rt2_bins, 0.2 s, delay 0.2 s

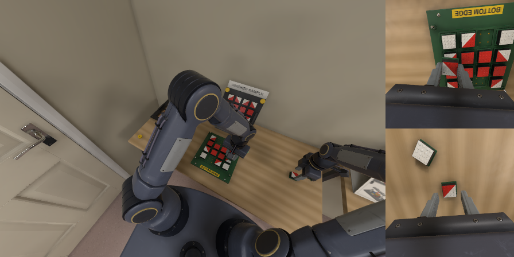R 447 -380 867, 0 0 -100, -99 12 0, 46. L 403 -46 899, -1 -1 -100, 30 95 -1, 31. Base. Camera 42 25 1546, 56 22 -80, 37 -93 0

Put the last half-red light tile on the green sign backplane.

0 128 128 128 128 128 128 148 154 149 124 128 129 138 190 128 128 128
